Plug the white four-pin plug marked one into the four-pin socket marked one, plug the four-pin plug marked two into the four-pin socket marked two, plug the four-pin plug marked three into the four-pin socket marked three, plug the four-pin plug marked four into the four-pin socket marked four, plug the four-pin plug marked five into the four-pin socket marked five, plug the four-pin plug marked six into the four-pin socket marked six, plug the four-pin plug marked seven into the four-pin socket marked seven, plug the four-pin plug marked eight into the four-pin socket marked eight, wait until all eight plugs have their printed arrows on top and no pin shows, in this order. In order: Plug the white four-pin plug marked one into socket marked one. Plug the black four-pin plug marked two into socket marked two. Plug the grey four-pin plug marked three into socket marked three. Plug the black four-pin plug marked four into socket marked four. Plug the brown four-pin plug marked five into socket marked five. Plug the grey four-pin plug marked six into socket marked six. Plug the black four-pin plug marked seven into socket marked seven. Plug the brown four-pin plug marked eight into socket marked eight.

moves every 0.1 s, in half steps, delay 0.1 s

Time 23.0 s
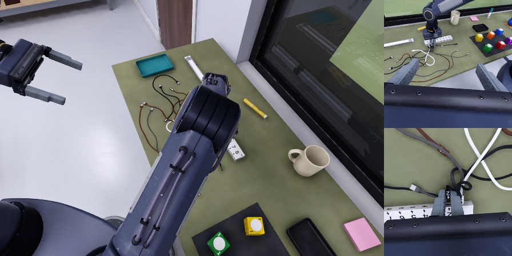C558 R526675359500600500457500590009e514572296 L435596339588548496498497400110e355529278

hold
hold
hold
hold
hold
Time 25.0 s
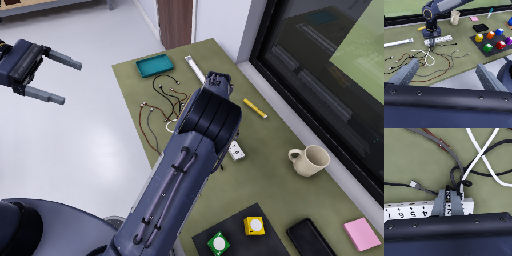C558 R528675360499600499457500590009e515574296 L435596339588548496498497400110e355529279

R510498502503500496500
hold
hold
R508498501
R510498502
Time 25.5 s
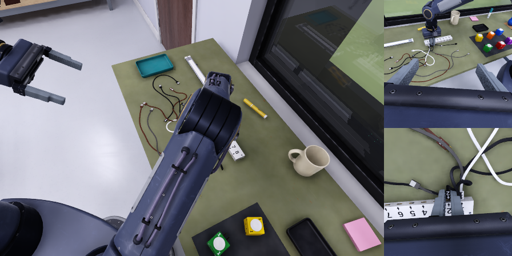C558 R528675361499600500456500590009e515574296 L435596339588548496498497400110e355529279

R510498502
R510498502
hold
hold
hold
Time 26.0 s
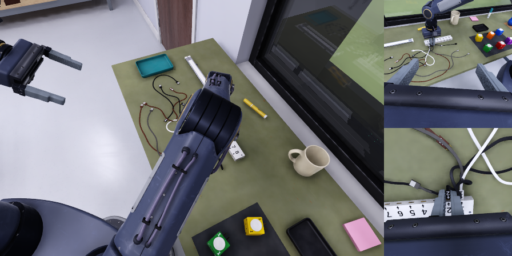C558 R529675361499600500456500590009e515574296 L435596339588548496498497400110e355529279

hold
R506498501500500498500
hold
hold
hold
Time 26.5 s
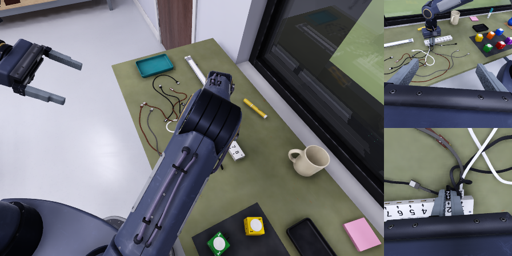C558 R529675361499600499456500590009e515574296 L435596339588548496498497400110e355529279

R510498502
R514498502
R513498504
R515498505
hold
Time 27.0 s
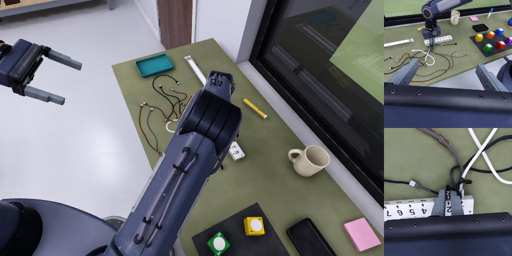C558 R529675361498600499456500590009e515575297 L435596339588548496498497400110e355529279

R513498504
R508498499
R501498496
hold
R501498496 L499498496
